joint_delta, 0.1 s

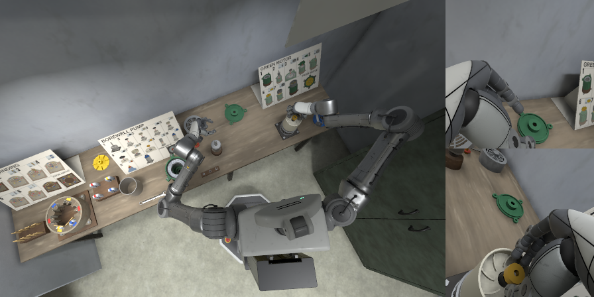R joints 107 62 -145 110 49 9 43, 618 -234 187, 2 0 -100, 49 87 1, 34, tips 14 25 134, 26 76 135, 7 76 135, -11 43 71. L joints 9 41 -2 139 46 -72 74, 553 239 289, 19 -74 -64, -97 -25 0, 21, tips 14 -25 134, 17 -77 135, 7 -47 80, -11 -44 71. Torso joints 812. Base. Camera 97 202 1436, 28 -1 -96, -7 -100 -1

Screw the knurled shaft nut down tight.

R485499494446286567661501t500499500i500500500m500500500r500500500 L501501501501501499501499t500500500i500501500m500500500r500500500 T499 B500500500
